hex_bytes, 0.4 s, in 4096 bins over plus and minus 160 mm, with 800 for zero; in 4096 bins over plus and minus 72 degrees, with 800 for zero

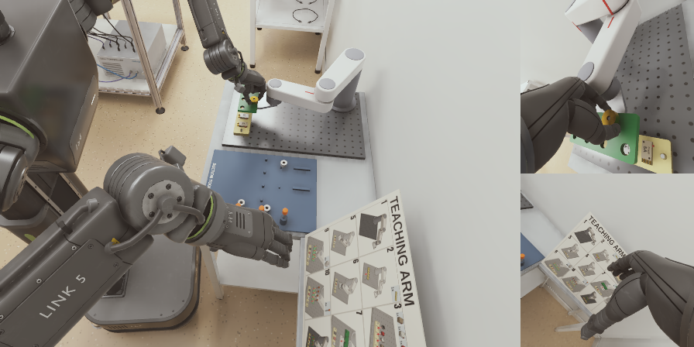R -6 451 186, 0 100 0, 100 0 5, 81, tips 13 -10 103, 18 89 104, 3 90 105, -11 90 102, -24 88 86. L -3 690 751, -3 100 0, -83 -2 -56, 9, tips 13 -25 104, 13 -58 105, 6 -36 57, -8 -34 51, -17 -34 46. Base. Camera 807, 2 82 57, 100 -2 0

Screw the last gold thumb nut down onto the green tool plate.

80F7FE7FB8008008000008008008008008008008008008008008008008008008007EE7D67F480B7F8C79FFF7FA8468197ED7CE80E7F47FD7F28028007EC7FC8017EC800800800
